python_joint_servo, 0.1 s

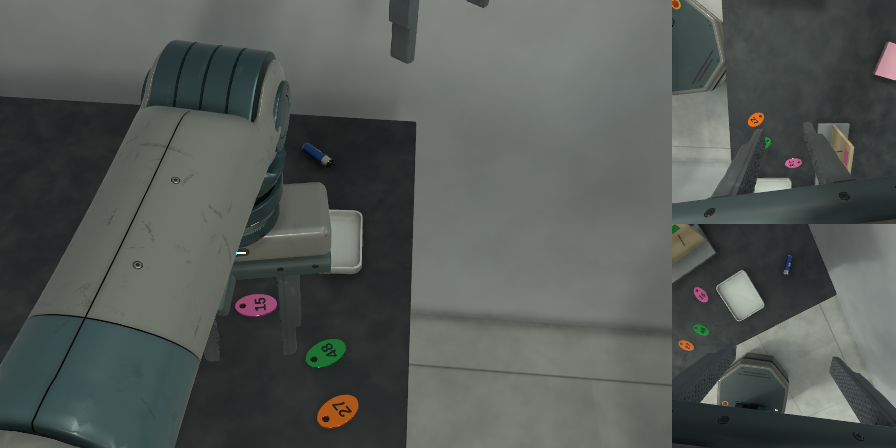R joints 107 25 -93 76 -76 98 -128, 691 -147 292, 0 0 -100, 0 -100 0, 128. L joints 106 46 -99 105 100 -86 16, 602 241 212, 5 -4 -100, 68 73 0, 52. Torso joints 689. Camera 308 477 752, 44 -52 -73, -76 -65 0
right.servo_j([1.873, 0.431, -1.630, 1.326, -1.323, 1.702, -2.238])
right.gripper.move(0.128)
left.servo_j([1.856, 0.798, -1.733, 1.841, 1.747, -1.493, 0.273])
left.gripper.move(0.052)
torso.move(0.689)

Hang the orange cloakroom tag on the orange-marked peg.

left.servo_j([1.771, 0.756, -1.723, 1.895, 1.700, -1.406, 0.040])
